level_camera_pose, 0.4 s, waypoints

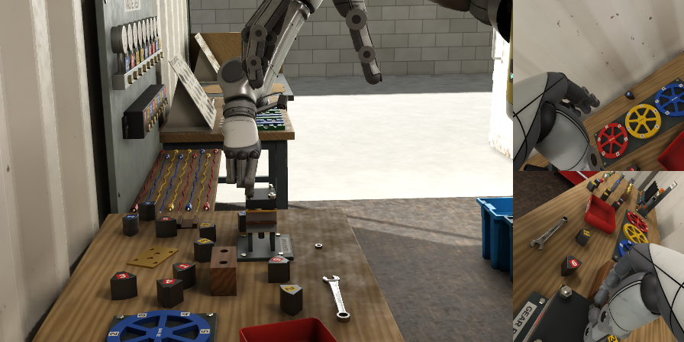R -22 373 1264, 0 100 0, -1 0 -100, 0, tips 18 39 122, 19 62 123, 7 47 76, -11 44 67. L 60 83 730, 0 100 0, 100 0 2, 104, tips 9 10 133, 25 -112 135, 6 -113 135, -11 -113 131. Base. Camera 1349, 0 25 97, 100 2 0
R495593566500600500499500400000t500500500i500500500m500500500r500500500 L515521432500600500600500502104t500500500i500500500m500500500r500500500 B500500500

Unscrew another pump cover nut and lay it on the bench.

R495594566500600501582500442000t500505498i501496499
